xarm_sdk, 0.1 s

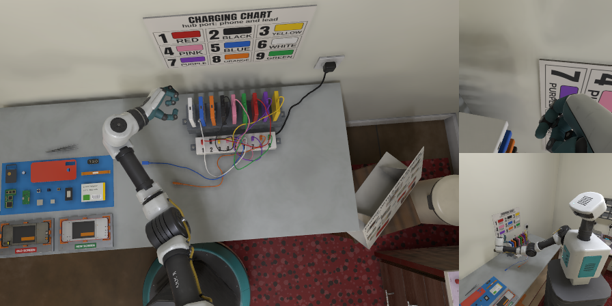R 518 -542 1038, -55 -58 -60, 68 -73 8, 12, tips 17 28 106, 18 66 108, 6 43 74, -10 42 64, -22 40 58. Base. Camera 166 -430 2091, 13 -11 -99, -70 -71 -1
arm.set_servo_cartesian([518.0, -542.5, 1038.0, 172.7, 52.6, 37.3])
arm.set_gripper_position(103)
arm.move_thumb(17.5, 28.2, 106.1)
arm.move_index(18.3, 66.4, 107.9)
arm.move_middle(6.1, 43.5, 73.8)
arm.move_ring(-9.9, 41.6, 64.3)
arm.move_little(-21.7, 40.4, 58.3)
base.move(0.0, 0.0, 0.0)

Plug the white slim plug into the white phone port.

arm.set_servo_cartesian([501.9, -537.2, 1032.3, 162.6, 40.7, 20.3])
arm.set_gripper_position(90)
arm.move_thumb(17.3, 28.9, 106.4)
arm.move_index(17.5, 65.5, 107.9)
arm.move_middle(6.1, 43.7, 73.4)
arm.move_ring(-9.9, 40.6, 65.3)
arm.move_little(-21.6, 39.4, 58.9)
